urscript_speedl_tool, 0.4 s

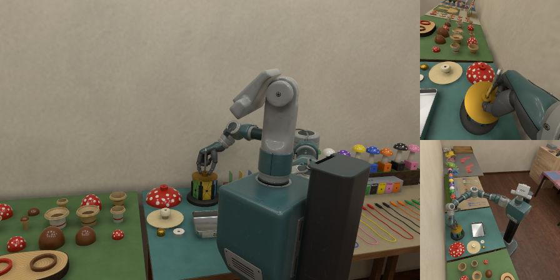R 4 525 1281, -10 93 -36, -96 0 26, 13, tips 15 28 124, 15 67 126, 6 43 74, -10 40 66, -21 39 60. Base. Camera 653, 1 29 96, 100 -5 0

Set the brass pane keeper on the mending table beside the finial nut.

speedl(in_tool([-0.001, 0.001, 0.005, 0.00, 0.00, 0.00]), a=5)
rq_move(255)
set_thumb([0.002, 0.038, -0.012])
set_index([0.005, -0.035, -0.011])
set_middle([0.000, 0.000, -0.009])
set_ring([0.000, -0.001, -0.009])
set_little([0.002, 0.000, -0.008])
set_base([0.000, 0.000, 0.000])
